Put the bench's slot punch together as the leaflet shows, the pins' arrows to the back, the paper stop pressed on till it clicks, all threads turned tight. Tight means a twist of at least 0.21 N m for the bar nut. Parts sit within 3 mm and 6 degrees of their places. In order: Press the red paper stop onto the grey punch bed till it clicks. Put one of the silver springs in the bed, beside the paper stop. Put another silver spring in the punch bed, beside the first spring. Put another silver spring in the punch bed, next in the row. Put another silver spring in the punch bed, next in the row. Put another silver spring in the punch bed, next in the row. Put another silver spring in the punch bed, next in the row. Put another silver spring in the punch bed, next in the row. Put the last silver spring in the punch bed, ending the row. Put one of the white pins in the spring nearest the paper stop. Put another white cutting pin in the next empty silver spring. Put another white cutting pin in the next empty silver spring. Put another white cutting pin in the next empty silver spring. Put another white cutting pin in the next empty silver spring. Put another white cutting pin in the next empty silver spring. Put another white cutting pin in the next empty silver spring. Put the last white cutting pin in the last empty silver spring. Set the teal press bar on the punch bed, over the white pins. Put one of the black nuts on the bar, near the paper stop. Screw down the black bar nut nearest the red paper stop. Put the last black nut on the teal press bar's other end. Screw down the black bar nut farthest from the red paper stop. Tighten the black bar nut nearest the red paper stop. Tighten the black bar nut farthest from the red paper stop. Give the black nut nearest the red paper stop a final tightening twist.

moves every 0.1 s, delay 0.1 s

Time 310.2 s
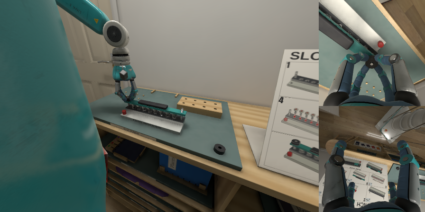C528 R588486239500600500443500582126t500427623i572500623m500572623r428500623e593420168 L466544353501600499445500416021t500517622i518500622m500483622r483500622e409447342 E555528

L500498500501552501500
L500498500500533501500
L500498500500513500500
hold
Lm500512495r512500495
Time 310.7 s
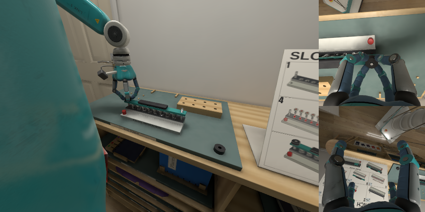C528 R588486239500600500443500582126t500427623i572500623m500572623r428500623e593420168 L466544353500600499404500473021t500517622i518500622m500482622r483500622e409447342 E555528

L500498500500499500500t500494497i490500495m500510496r510500496
L500498500500497500500t500498499i496500499m500503499r503500499
L500498500500491500500t500501500i501500500m500499500r499500500
L500497500500473500500t500502500i502500500m500498500r498500500
L499497500500454499500t500503500i503500500m500497500r497500500
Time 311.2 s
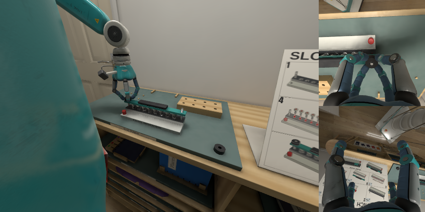C528 R588486239500600500443500582126t500427623i572500623m500572623r428500623e593420168 L466543354500600499407500462024t500519622i519500623m500481622r482500622e409447342 E555528

L499497499499446499500t500503500i503500500m500496500r496500500
L499498499499444500500t500503500
L500498500499444500500i502500500
L500499500500444499500t500502500i502500500m500498500r498500500
L499499499500443499500i502500500m500498500r498500500
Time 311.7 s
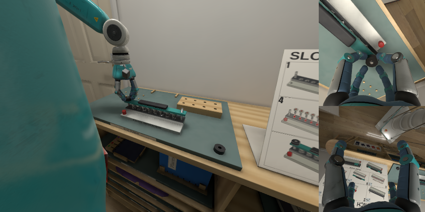C528 R588486239500600500443500582126t500427623i572500623m500572623r428500623e593420168 L466543354501600499481500402032t500523622i523500623m500478622r478500622e409446341 E555528

L499499499499444500500t500502501m500498501r498500501
L499499499499444500500r498500501
L500499499500444500500i501500500
L500499500500444499500
L500499500500444499500e498503500
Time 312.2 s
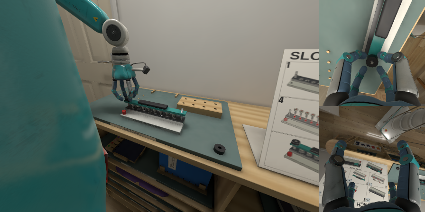C528 R588486239500600500443500582126t500427623i572500623m500572623r428500623e593420168 L466543353500600501575500434037t500525623i524500623m500475623r475500623e409446341 E555528

L499498500500444500500
L500498499499444500500
L499500499499444500500
L500501500500444499500
L500501500500444499500
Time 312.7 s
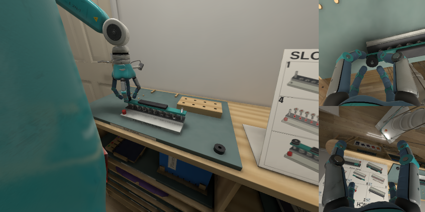C528 R588486239500600500443500582126t500427623i572500623m500572623r428500623e593419168 L466543353500600501595500531037t500525623i525500623m500475623r475500623e409447342 E555528

L499500499500447500500
L499499499500467500500
L500499500500488500500
L500499500
hold
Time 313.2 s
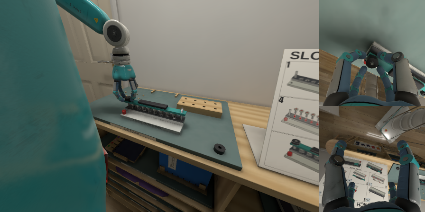C528 R588486239500600500443500582126t500427623i572500623m500572623r428500623e593419168 L466543353499600501560500580037t500525623i525500623m500475623r475500623e409447342 E555528

Lt500495500i496500500m500505500r504500500
L500499499500502500500t500494500r505500500
L500499499499503500500t500494500i496500500m500506500r505500500
L500499500499505500500t500495500i495500500m500506500r505500500
L500499500499510500500t500499500r505500500
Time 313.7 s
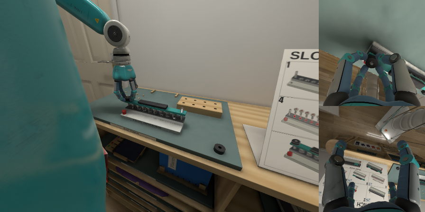C528 R588486239500600500443500582126t500427623i572500623m500572623r428500623e593420168 L467543353499600500564501577025t500519624i521500623m500480624r480500623e409447342 E555528

L499499500500528500500t500498499m500502499r502500499
L499499500500545500500t500493497i493500497m500510496r508500497
L499499500500554500500t500488494i486500493m500517491r515500492
L499499500500555500500t500487493i484500491m500519490r517500491
L500498500501556500500t500488494i485500492
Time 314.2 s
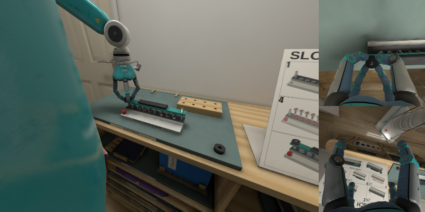C528 R588486239500600500443500582126t500427623i572500623m500572623r428500623e593419168 L466544353499600499600501510022t500518623i518500622m500482623r482500623e409447342 E555528

L500498500501555500500t500488494
L500498500501556500500
L500498500501556500500m500518490r517500491
L500498500501556501500t500487494i485500492m500519490
L500498500501555501500i484500491m500520489r518500490
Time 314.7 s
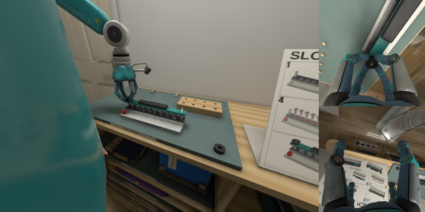C528 R588486239500600500443500582126t500427623i572500623m500572623r428500623e593420168 L466544353499600501560501420022t500517623i518500622m500482623r483500623e409447342 E555528

L500498500500556500500
L500498500500555500500t500487493
L500498500501556500500
L500498500501556500500
L500498500500556500500
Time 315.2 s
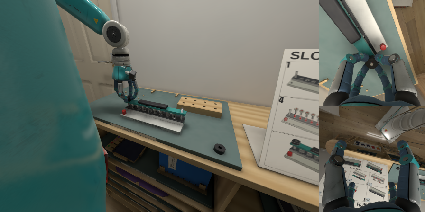C528 R588486239500600500443500582126t500427623i572500623m500572623r428500623e593420168 L466544353500600501462501408021t500517623i518500622m500482623r483500622e409446342 E555528

L500498500500556500500
L500498500501556500500
L500498500501551500500e498503500
L500498500501533500500
hold
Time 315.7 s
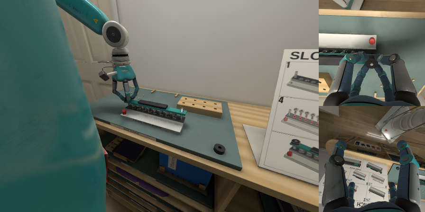C528 R588486239500600500443500582126t500427623i572500623m500572623r428500623e593420168 L466544353501600500404501472021t500518623i518500622m500483623r483500622e409447342 E555528

L500498499500502500500
hold
Lt500490495i487500494m500515492r514500493
Lt500496499i496500499m500505498r505500498
L500497499t500501500i501500500m500499500r499500500
Lt500502500i502500500m500498500r498500500
Lt500503500i503500500m500497500r497500500
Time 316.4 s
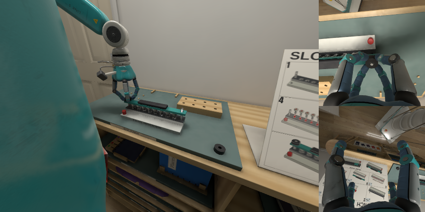C528 R588486239500600500443500582126t500427623i572500623m500572623r428500623e593420168 L466544353501600500404501473024t500518623i519500623m500481623r481500623e409447341 E555528

Lt500504500i504500500m500496500r497500500
Lt500505500i505500500m500494500r495500500
L499499500
Li503500501
Lr498500500
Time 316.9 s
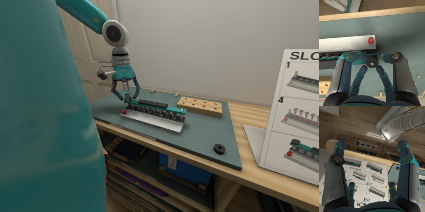C528 R588486239500600500443500582126t500427623i572500623m500572623r428500623e593420168 L467543353501600500404501473036t500525623i524500622m500475623r476500623e409447341 E555528

hold
hold
L500496499
L503486497
L510478493500497500500
L524481483500485500500
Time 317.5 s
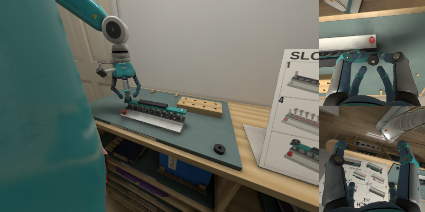C528 R588486239500600500443500582126t500427623i572500623m500572623r428500623e593420168 L468540352501600500404501473038t500525623i526500623m500474623r474500623e408446341 E555528

L538490473500471500500
L544495470499462500500
L543498471499457500500
L539499472500455500500
L537499473500455499500e542526521
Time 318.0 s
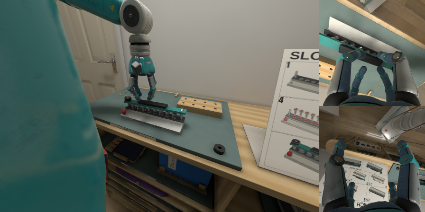C528 R588486239500600500443500582126t500427623i572500623m500572623r428500623e593420168 L490536337500600501443501418038t500525623i526500623m500474623r474500623e423460353 E555528

L535499475500455499500
L534498477500455500500
L533499476499455500500
L533499476499455499500
L533499476500455499500
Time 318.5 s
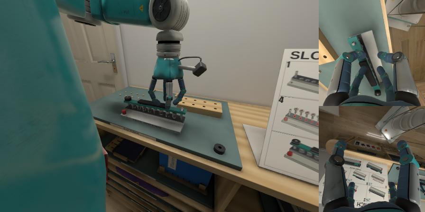C528 R588486239500600500443500582126t500427623i572500623m500572623r428500623e593419168 L508536325499600501522501402038t500525623i526500623m500474623r474500623e447472360 E555528

L534499476500455499500
L536499475500455499500
L537499473500456500500e551513492
L540500471500457500500
L542503470500458499500
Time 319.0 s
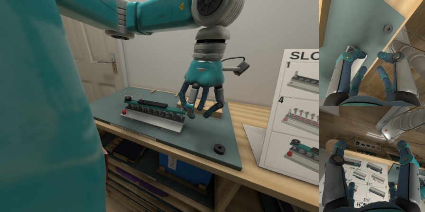C528 R588486239500600500443500582126t500427623i572500623m500572623r428500623e593420168 L529537311499600501586502449038t500525623i526500623m500474623r474500623e474481357 E555528

L535517475500467499500
L525530482500479499500
L512535491500489499500
L503530497
L499517499
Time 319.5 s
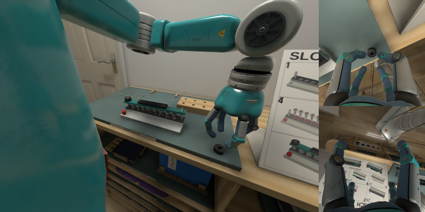C528 R588486239500600500443500582126t500427623i572500623m500572623r428500623e593420168 L540551303499600501598501483038t500525623i526500623m500474623r474500623e487492350 E555528

hold
hold
hold
L499506500499500500500
L499514501
L499516500499501500500
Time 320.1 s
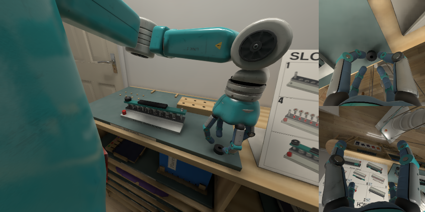C528 R588486239500600500443500582126t500427623i572500623m500572623r428500623e593420168 L540554303499600500598501482038t500525623i526500623m500474623r474500623e486493350 E555528

L499513500
L499507500
hold
hold
hold
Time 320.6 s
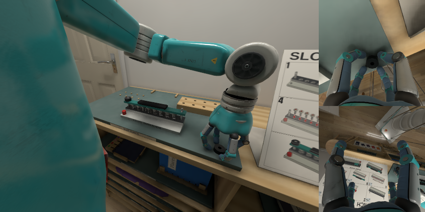C528 R588486239500600500443500582126t500427623i572500623m500572623r428500623e593420168 L540560303499600499598501482038t500525623i526500623m500474623r474500623e485496349 E555528

Lt500496500i495500500m500505500r504500500
Lt500495500i494500500r505500500
Lt500495500m500506500
Lt500495500i494500500m500506500r505500500
Lt500495500i495500500m500505500r505500500
Lt500499499i498500499m500502499r501500499
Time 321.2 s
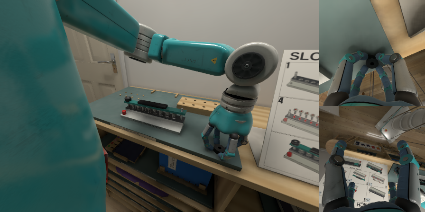C528 R588486239500600500443500582126t500427623i572500623m500572623r428500623e593420168 L540560303499600499598501482025t500519623i519500624m500481624r480500623e485496349 E555528

Lt500495497i493500496m500508496r507500497
L500499499t500491495i487500493m500514493r513500494
L500497499t500489495i484500492m500517492r516500493
L500485499
L499471500r514500493
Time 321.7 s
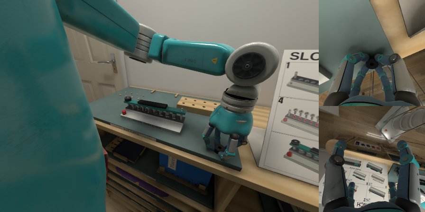C528 R588486239500600500443500582126t500427623i572500623m500572623r428500623e593420168 L540559303499600499598501482021t500517622i517500622m500483622r482500622e486495349 E555528

L499458500
L498452500500497500500
L495455504500486500500
L490463510500474500500
L488476513499464500500
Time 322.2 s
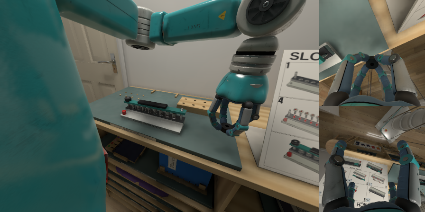C528 R588486239500600500443500582126t500427623i572500623m500572623r428500623e593420169 L539537304500600499600500495021t500517622i517500622m500483623r482500622e484484353 E555528

L487486514499459500500
L487493514500456500500
L488496514500456500500e482495507
L488498514499456500500
L488499514499455500500
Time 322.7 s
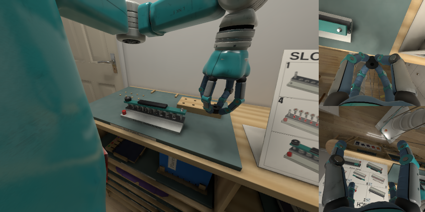C528 R588486239500600500443500582126t500427623i572500623m500572623r428500623e593420168 L532532312501600499575500566021t500517622i517500622m500483623r482500622e474481357 E555528

L488499513500455500500
L488498512500456500500
L488499513500456500500
L488499514500455500500
L488499514500456500500
